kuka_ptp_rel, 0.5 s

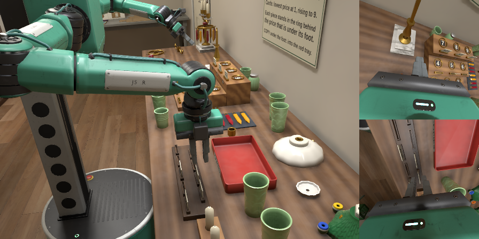R joints 73 96 -85 106 89 -77 -79, 413 -605 879, 1 1 -100, 100 -2 1, 18. L joints 84 83 -95 125 -121 41 -123, 561 355 945, 66 -26 -70, -8 -96 27, 0. Torso joints 600. Base. Camera 304 -1229 1313, 9 89 -46, 99 -14 -6

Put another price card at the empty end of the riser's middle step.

R: PTP_REL {A1 -2.80, A2 -0.83, A3 -3.41, A4 -4.22, A5 -0.22, A6 6.20, A7 -3.34}
L: PTP_REL {A1 0.10, A2 0.08, A3 0.08, A4 0.08, A5 0.17, A6 0.11, A7 -0.10}
L: GRIP(0.4)
SET_torso({t1 -1.0})
